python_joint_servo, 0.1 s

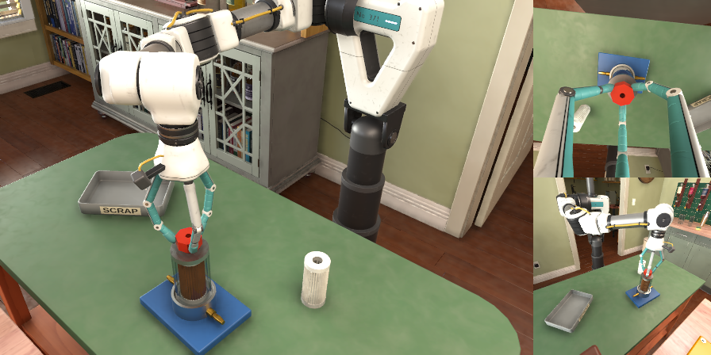R joints 85 7 -71 52 -106 101 -26, 646 37 190, 0 0 -100, -37 -93 0, 37, tips 0 -23 199, 22 13 199, -22 14 199. Torso joints 505. Camera 1010 551 744, -61 -56 -56, -69 73 2
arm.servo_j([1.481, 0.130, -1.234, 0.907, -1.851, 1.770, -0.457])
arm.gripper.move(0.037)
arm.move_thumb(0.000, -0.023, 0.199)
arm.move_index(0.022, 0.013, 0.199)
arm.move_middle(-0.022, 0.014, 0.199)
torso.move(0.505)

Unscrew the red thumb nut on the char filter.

arm.servo_j([1.480, 0.134, -1.234, 0.912, -1.849, 1.770, -0.473])
arm.gripper.move(0.022)
arm.move_thumb(0.000, 0.006, 0.188)
arm.move_index(-0.015, -0.010, 0.182)
arm.move_middle(0.015, -0.009, 0.182)
